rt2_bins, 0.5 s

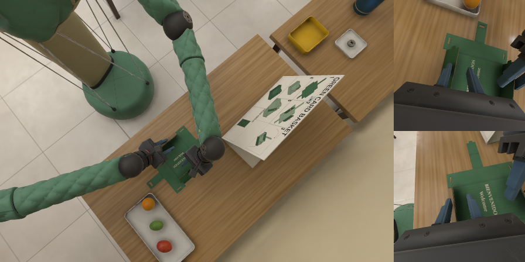R 700 -230 829, 26 62 -74, 94 -32 6, 35. L 823 -273 829, -22 -52 -82, -95 32 5, 35. Camera 847 -244 1759, -7 14 -99, 87 49 0

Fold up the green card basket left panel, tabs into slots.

0 109 140 113 101 148 125 204 148 116 112 136 114 127 203
